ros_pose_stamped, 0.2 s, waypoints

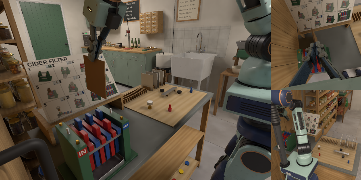R 447 460 416, 57 2 -82, 4 -100 0, 3. Base. Camera -2 723 486, 65 -66 -38, -72 -69 -4
pose: {position: {x: 0.4474, y: 0.4600, z: 0.4156}, orientation: {x: -0.954, y: -0.019, z: -0.301, w: 0.005}}
gripper: {position: 0.0026}
base: {forward: 0.0000, left: 0.0000, turn_left: 0.000}

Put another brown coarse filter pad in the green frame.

pose: {position: {x: 0.4272, y: 0.5035, z: 0.4056}, orientation: {x: -0.953, y: -0.020, z: -0.301, w: 0.007}}
gripper: {position: 0.0000}
